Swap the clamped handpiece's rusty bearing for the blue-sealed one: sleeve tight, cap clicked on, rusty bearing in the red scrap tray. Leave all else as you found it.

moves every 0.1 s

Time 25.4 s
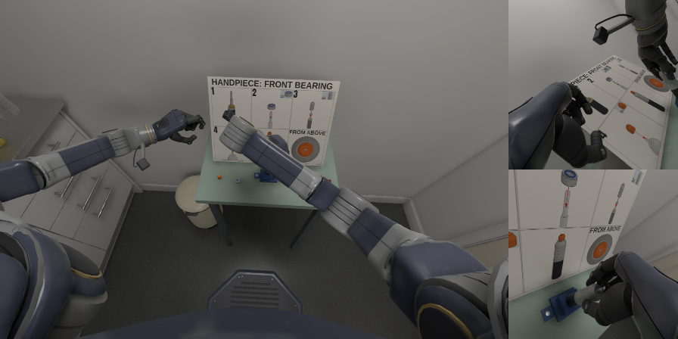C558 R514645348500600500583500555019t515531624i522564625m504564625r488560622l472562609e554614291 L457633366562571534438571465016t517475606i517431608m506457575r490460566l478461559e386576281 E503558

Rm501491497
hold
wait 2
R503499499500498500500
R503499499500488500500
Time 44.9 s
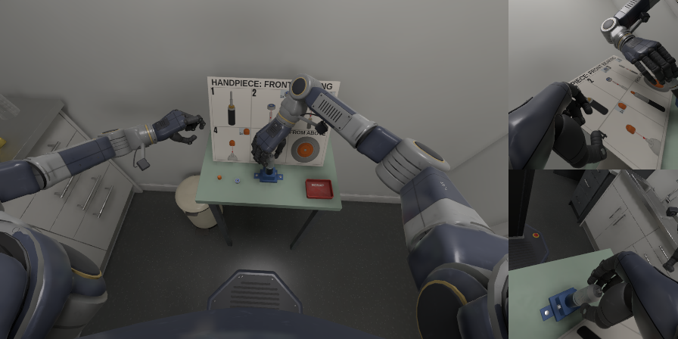C558 R514644348501600500413501451030t515524624i521570625m504569625r488570622l472571609e578590305 L457633366562571534438571465016t517475606i517431608m506457575r490460566l478461559e385576280 E503558

R501499498500553501500e540524467
R500499499500553501500
R500499499500551500500
R500499499501548500500
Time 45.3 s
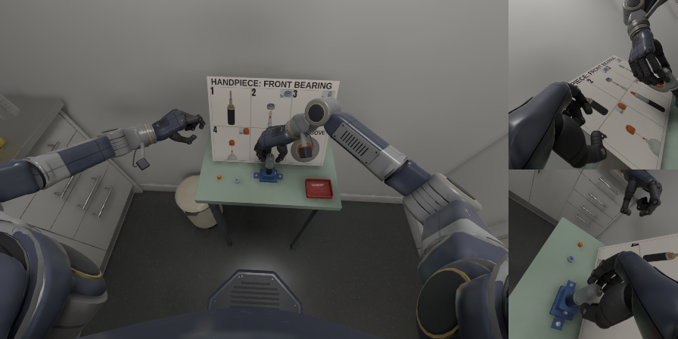C558 R514644348501600500404501527030t515524624i521570625m504569625r488570622l472572609e592599291 L457632366562571534438571466016t517475606i517431608m506457575r490460566l478461559e385576281 E503558

R500499498501546500500
R500499498500546501500
R500500499500546501500
R500500499500549500500e480519494
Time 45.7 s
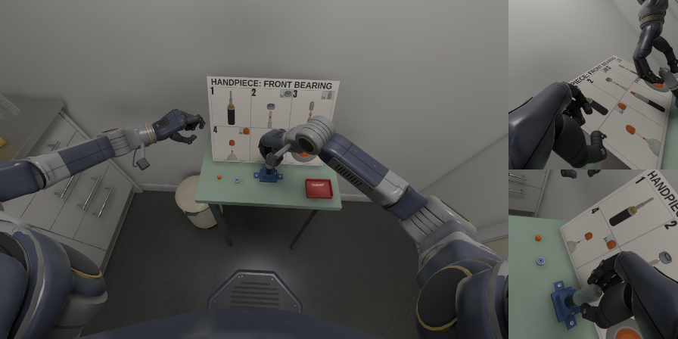C558 R514644348500600500445500583030t515524624i521570625m504569625r488570622l472572609e592607282 L457632366562571534438571466016t517475606i517431608m506457575r490460566l478461559e385576281 E503558

R500500499500552500500
R501500499500553499500
R501500499500553499500e460507517
R501500499500553499500
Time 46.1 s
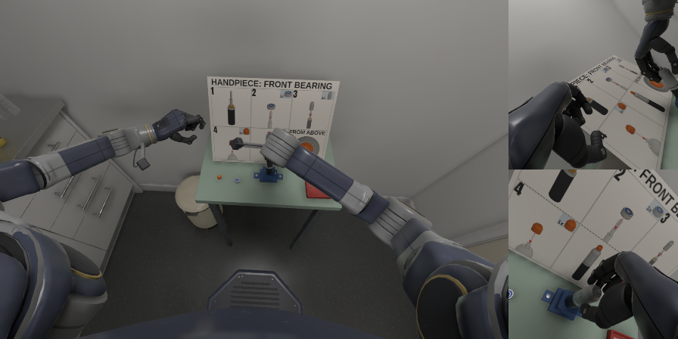C558 R514643349499600500522500598030t515524624i521570625m504569625r488570622l472572609e578614285 L457633366562571534438571466016t517475606i517431608m506457575r490460566l478461559e385576281 E503558

R501501499499553499500e454495524
R501501498499553499500
R501500498500549499500t500504500i500497500m500496500r500495500l501495500
R500500497499530499500t500505500i500496500
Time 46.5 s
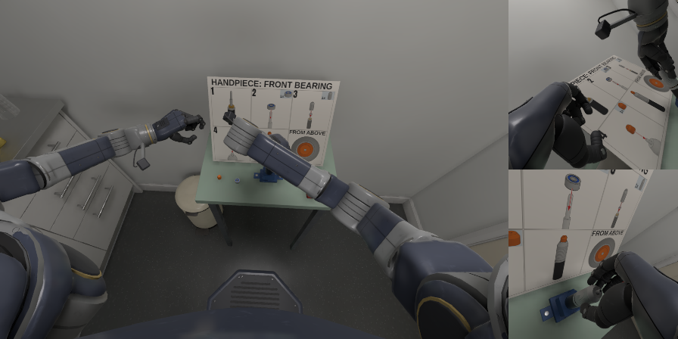C558 R514644348499600501582500557027t515526624i521568625m504567625r488567622l472569609e559612293 L457633366562571534438571465016t517475606i517431608m506457575r490460566l478461559e386576281 E503558

R501499498499510499500t500505500m500496500r500495500l500495500
Rt500504500i500496500m500496500r500497500l500497500
Rt500499500i500498500m500499500r500497500l500497500
R501500499500499500500t501506498r500497500l500497500
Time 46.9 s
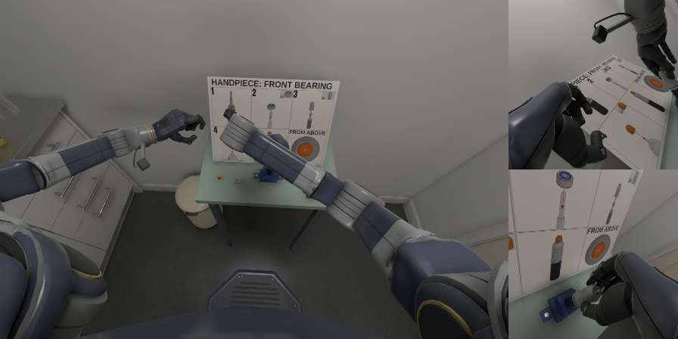C558 R514644348500600500584500554023t515527625i521565625m504564625r488563622l472565609e556611294 L457633366562571534438571466016t517475606i517431608m506457575r490460566l478461559e385576281 E503558

R501500499500495500500t501514496i500495498m500499499
R501500499500477500500t501518495i500493498m500497499e521503495
R502499499500458500500
R502499499500449500500i500492498m500496499r500499500l500499500e544507482
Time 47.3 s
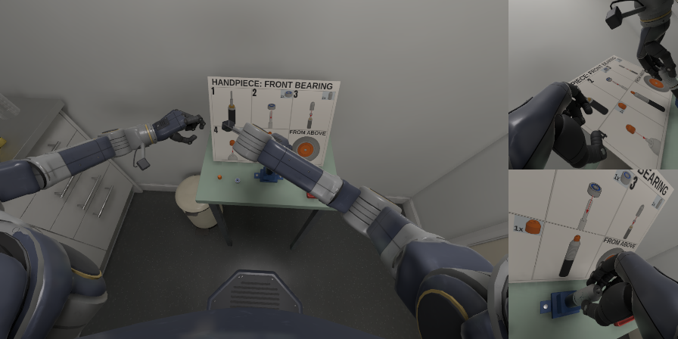C558 R514644348500600500553500585020t515530624i521565625m504564625r488561622l472563609e565613291 L457633366562571534438571466016t517475606i517431608m506457575r490460566l478461559e386576281 E503558

R502499499500447500500
R502499499500447500500e543500480
R501500500500447500500
R501499500500447501500e538487490
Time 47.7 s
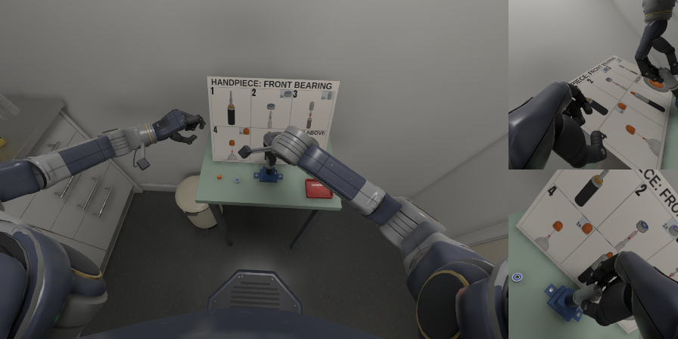C558 R514644348501600499475501597020t516530624i522565625m503563625r488560622l472562609e583613283 L457633366562571534438571466016t517475606i517431608m506457575r490460566l478461559e385576281 E503558

R501499499500447501500
R501500499500450501500
R501500499500453501500
R501500499500454501500
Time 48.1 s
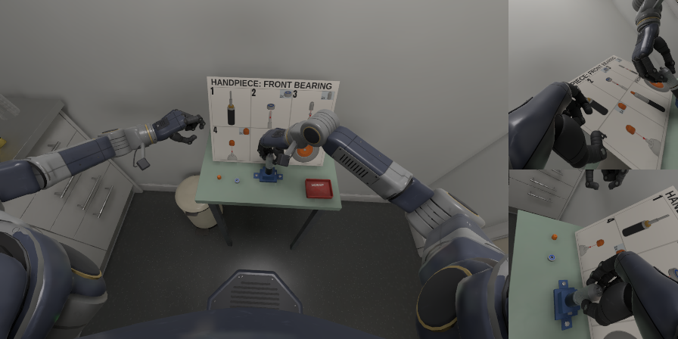C558 R514644348501600500416501554019t516530624i522566625m503564625r488560622l472562609e594604285 L457633366562571534438571466016t517475606i517431608m506457575r490460566l478461559e385576281 E503558

R501499500500454501500
R500499500500453501500
R500499499500450501500
R500499499499448500500
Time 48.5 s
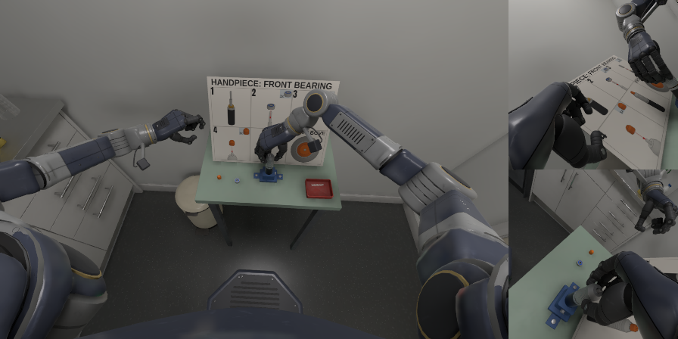C558 R514644348500600500401501483019t515531624i522566625m503564625r488560622l472562609e590596295 L457633366562571534438571465016t517475606i517431608m506457575r490460566l478461559e385576281 E503558

R499499499499447500500e461474537
R499499499500447500500
R500499498500447500500
R499499498500458500500t500508498i499495499m501498499
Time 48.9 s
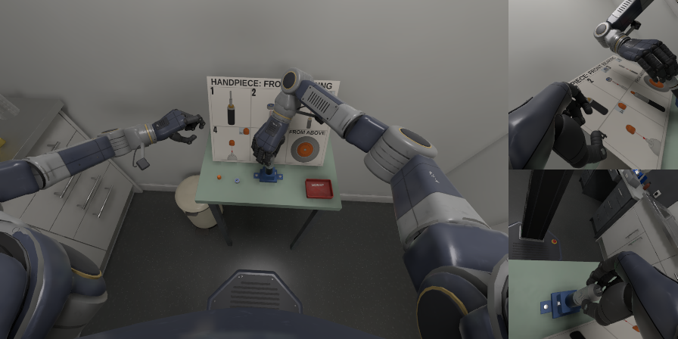C558 R514643348500600500443500418020t516530624i522565625m503564625r488560622l472562609e571585309 L457632366562571534438571465016t517475606i517431608m506457575r490460566l478461559e385576280 E503558

R499499498500479500500t500501500i500499500m500499500
R500499497500494500500t500499500i500502500m500502500r500502500l500502500
Rt499498500i500503500m499503500r500503500l500503500
Rt499498499i500504500m500504500r500504500l500504500
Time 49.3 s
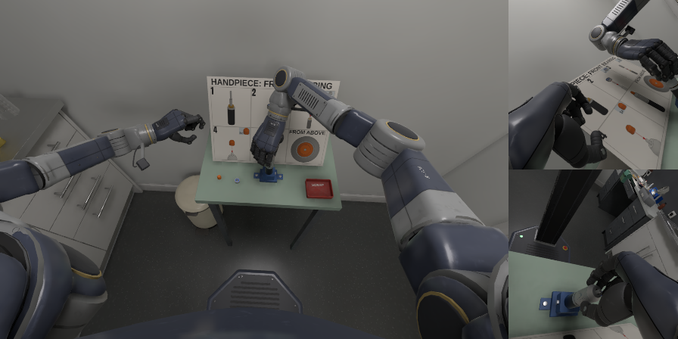C558 R514643348500600500452500412025t516527624i521568625m503566625r488562622l472564609e565583311 L457632366562571534438571466016t517475606i517431608m506457575r490460566l478461559e385576280 E503558

Ri500502500m500503500
hold
Ri500499500
hold
R502500499
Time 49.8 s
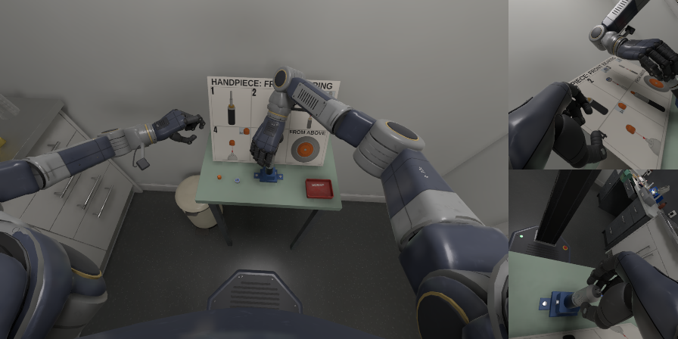C558 R514643348500600500452500412028t515526624i521569625m503568625r488565622l472566609e565583311 L457632366562571534438571466016t517475606i517431608m506457575r490460566l478461559e385576280 E503558

hold
Rt500499500m500501500r500503500l500503500
Rt500499501r500505500l500506500
Ri500501500r500505500l500505500
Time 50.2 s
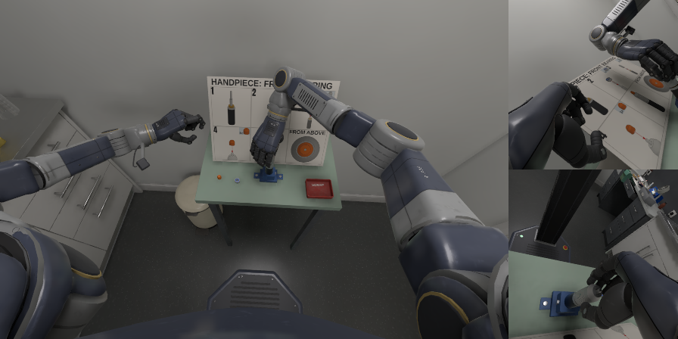C558 R514644348500600500452500412029t515525624i521569625m503569625r488567622l472569609e565583311 L457632366562571534438571466016t517475606i517431608m506457575r490460566l478461559e385576280 E503558

R501499499500502500500
R501500499501520500500e520505494
R502500498501541500500
R503499498500551501500
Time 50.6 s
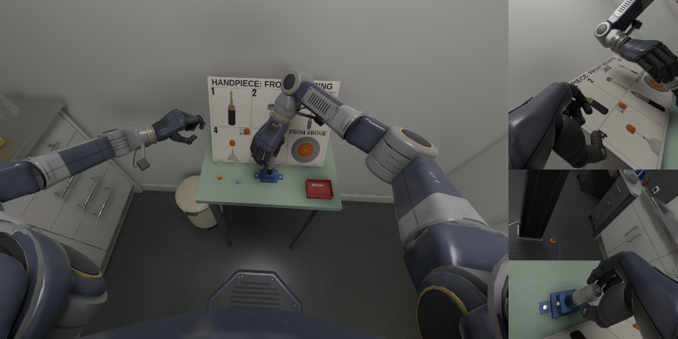C558 R514644348501600500428501431030t515525624i521569625m503569625r488570622l472572609e575587307 L457633366562571534438571465016t517475606i517431608m506457575r490460566l478461559e386576280 E503558

R502499499500553501500e545523470
R501499499500553501500
R500499498500552501500m501500500
R499499498500550500500e519522468
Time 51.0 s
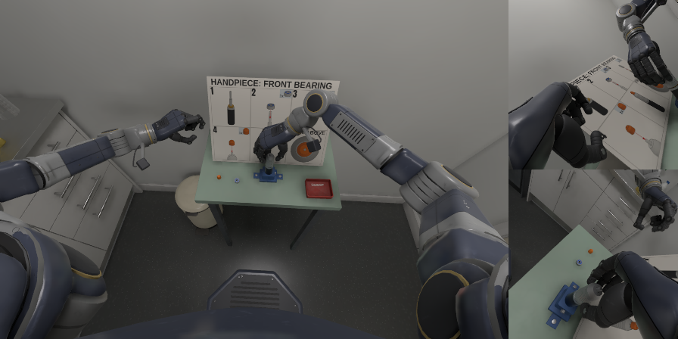C558 R514644348501600500400501505030t515525624i521569625m504569625r488570622l472572609e591596293 L457632366562571534438571466016t517475606i517431608m506457575r490460566l478461559e385576281 E503558

R500499498500548500500e509523472
R500500499501546500500
R500499499501546500500
R500499499500547500500
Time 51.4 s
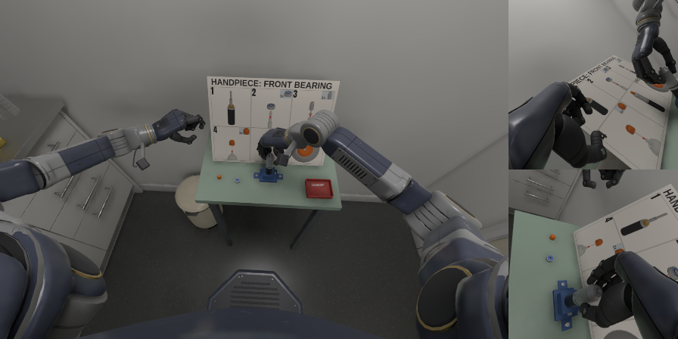C558 R514644348500600500428500570030t515525624i521569625m504569625r488570622l472572609e593606283 L457632366562571534438571466016t517475606i517431608m506457575r490460566l478461559e385576281 E503558

R501500499500549500500
R501500499500552500500
R500500499500553499500
R500500499500553499500e459504519
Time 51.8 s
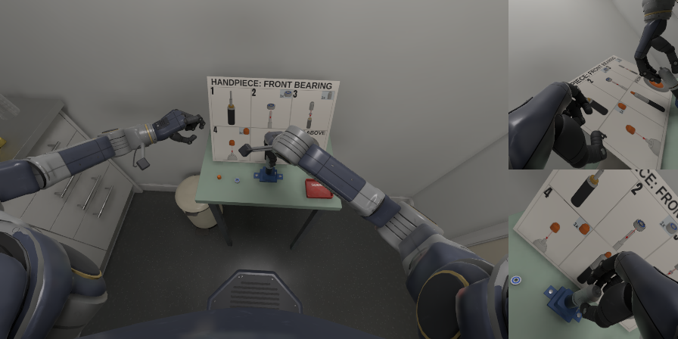C558 R514643349499600500498500600030t515525624i521569625m504569625r488570622l472572609e580614283 L457632366562571534438571466016t517475606i517431608m506457575r490460566l478461559e385576281 E503558

R501501499500553499500
R501501499500553499500e455493524
R501501498499553499500
R501499498499545499500t500505500i500495500m500496500r500495500l500495500
